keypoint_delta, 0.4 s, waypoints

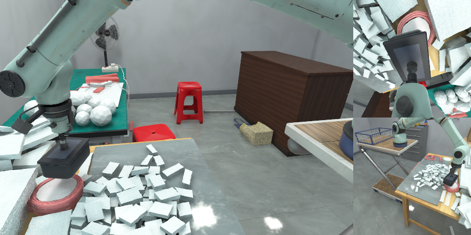R -274 313 499, 0 100 0, -100 0 8, 0. Camera 447, 1 41 91, 100 -2 0

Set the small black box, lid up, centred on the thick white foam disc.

R480531471499499506499499496
